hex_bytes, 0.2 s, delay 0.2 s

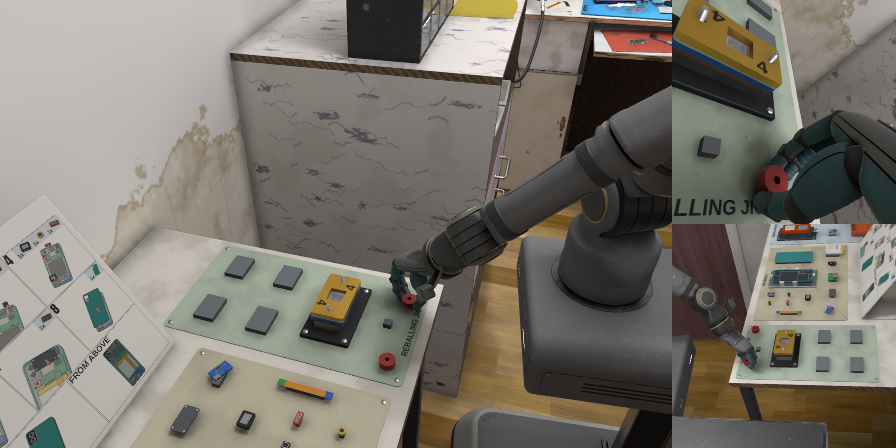R 91 644 648, 0 100 0, -58 0 81, 21, tips 13 21 105, 18 56 106, 3 55 106. Base. Camera 660, -3 60 80, 100 4 0

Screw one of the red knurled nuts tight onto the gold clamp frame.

7FB7FD7FD800800800F3580C86E7D88017C37E58007DC7F4800800800
